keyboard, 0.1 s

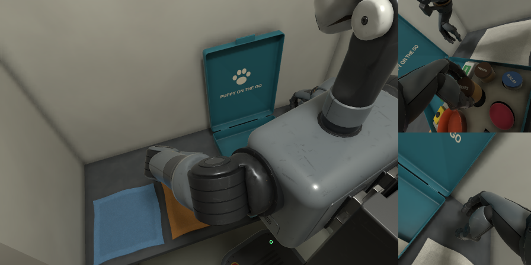R 358 810 775, 0 100 0, -31 0 95, 44, tips 17 17 124, 26 77 125, 6 77 125, -13 40 67. L 237 817 526, 1 100 0, -29 0 -96, 49, tips 17 -14 124, 26 -79 125, 6 -79 125, -13 -42 57. Base. Camera 930, -7 76 64, 100 9 0

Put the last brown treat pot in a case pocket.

L> x15
